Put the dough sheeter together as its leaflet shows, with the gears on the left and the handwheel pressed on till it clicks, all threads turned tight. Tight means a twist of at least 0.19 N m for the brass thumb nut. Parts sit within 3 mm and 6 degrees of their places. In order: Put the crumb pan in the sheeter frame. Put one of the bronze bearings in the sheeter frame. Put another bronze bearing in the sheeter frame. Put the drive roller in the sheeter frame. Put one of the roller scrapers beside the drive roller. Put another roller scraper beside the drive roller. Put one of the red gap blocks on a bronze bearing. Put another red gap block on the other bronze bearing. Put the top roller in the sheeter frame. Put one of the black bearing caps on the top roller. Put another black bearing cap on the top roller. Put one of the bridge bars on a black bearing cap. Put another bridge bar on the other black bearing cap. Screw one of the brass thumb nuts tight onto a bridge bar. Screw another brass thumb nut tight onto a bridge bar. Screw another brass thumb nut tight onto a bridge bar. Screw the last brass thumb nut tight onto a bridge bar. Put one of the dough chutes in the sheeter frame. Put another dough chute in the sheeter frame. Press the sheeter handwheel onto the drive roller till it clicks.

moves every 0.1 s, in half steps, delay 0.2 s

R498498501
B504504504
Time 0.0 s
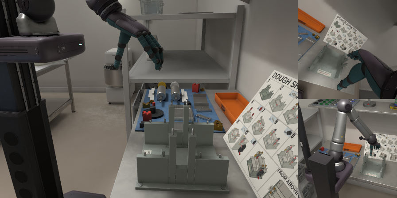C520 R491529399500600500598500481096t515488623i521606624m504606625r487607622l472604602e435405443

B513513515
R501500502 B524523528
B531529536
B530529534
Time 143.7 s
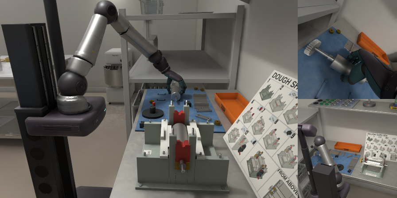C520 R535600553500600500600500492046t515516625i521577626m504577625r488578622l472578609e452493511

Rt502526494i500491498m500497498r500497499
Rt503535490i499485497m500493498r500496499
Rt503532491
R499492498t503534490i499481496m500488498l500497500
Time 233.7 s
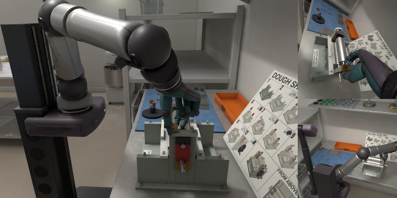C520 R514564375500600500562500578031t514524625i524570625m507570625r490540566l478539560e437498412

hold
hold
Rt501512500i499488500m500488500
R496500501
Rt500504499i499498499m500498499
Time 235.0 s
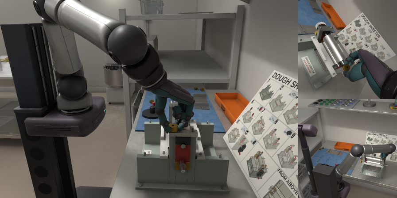C520 R513564376499600500596501528016t511532624i524561625m507563625r490540561l479540555e431486426

R498496499498608499500r500501497l500500498
R499496496499576496500t509528489i498492497m498484493l500500498
R499496496499542496500
Rt513526489r499501499l500501499
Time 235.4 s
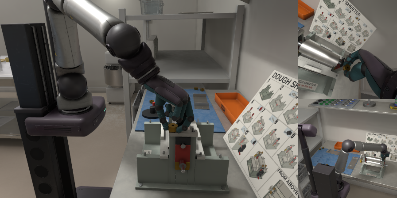C520 R513564377499600500595501469013t509533623i524559624m505564625r490541557l479540552e431480442

hold
R498496494498502501500
Rt513526489r500502499l500501499
hold
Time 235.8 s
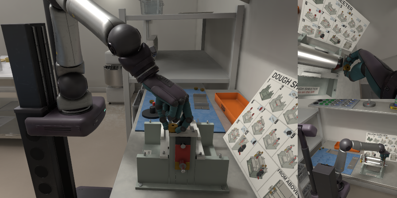C520 R513564376500600500593500462014t510533623i524560624m505564625r490542557l478541552e431479444

hold
R499496496500528500500t513526489i497490496
R499498496501558502500
R499498496499580502500
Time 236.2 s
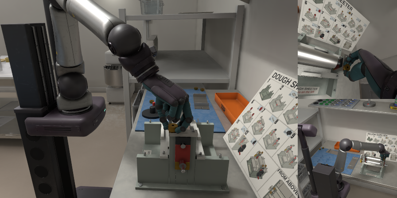C520 R513564376500600500591500460014t512533623i524560624m505564625r490543556l478542551e431479444

R497498497498582501500
R496496495498562499500
Rt510527488i497489496m500481492
R489496491498516501500t496521491i499492497m500484494
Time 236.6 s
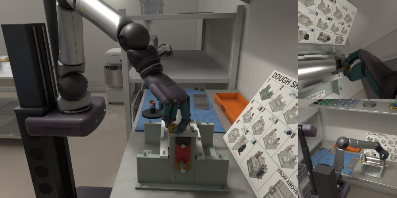C520 R514564377500600500567500426007t523539622i523557623m505565625r490543556l478542551e435478453

Rt493513494i499492497
Rt492510496m500487494
R487500498i498489497m500486494
hold
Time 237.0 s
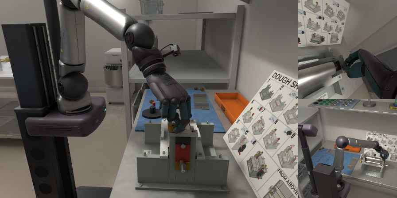C520 R514564376501600499562499422000t527550618i523558624m505561625r490543556l478542551e436478454

Rt492511495i498488496m500485494
R496498501500500500500i499488495m499485493
Rt492511495m499484493
hold
R494500502
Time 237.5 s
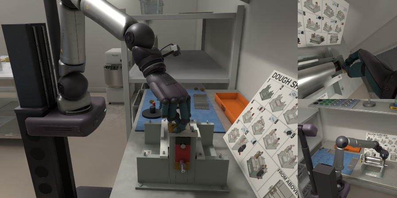C520 R515563376501600499562498421000t527551618i523557624m506560625r490543556l478542551e436478454

R498498501500500500500
hold
Rm499485493
Rt493510494i497487495
hold
Rt495508494i498488496
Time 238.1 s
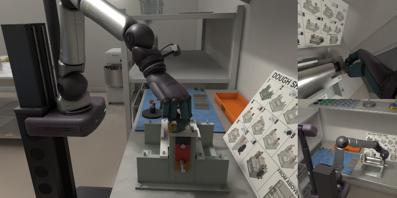C520 R515563375503600499562497421000t526552618i523558625m506558625r490543556l478542551e436478454

R489500504501500504500t494502498i499492498m500491495r500499501l500499501
R482500503502500506500t491485503i501503500m500502498r500498504l501498503
R480500504t490471506i501513502m501511500r500499506l500499505
Rt489467507i501514502m500512501r500498508l501498507
Rt487465507i501509501m500510501
Rt485468506m500504500
